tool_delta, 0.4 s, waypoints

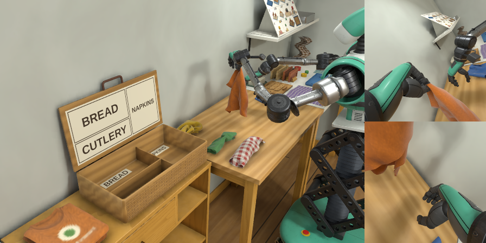R 392 796 1885, -2 100 0, -96 -2 27, 45, tips 15 17 124, 21 76 126, 4 77 125, -12 78 122, -28 79 109. L 293 594 1745, 2 87 50, -3 50 -87, 0, tips 13 -40 125, 21 -51 126, 5 -49 125, -13 -47 121, -28 -49 109. Base. Camera 1712, 0 46 89, 100 0 0

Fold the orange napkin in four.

R500500500500500500501t500500500i500500500m500500500r500500500l500500500 L500500500t503479492i499512495m500504498r500500500l500500500 B500500500
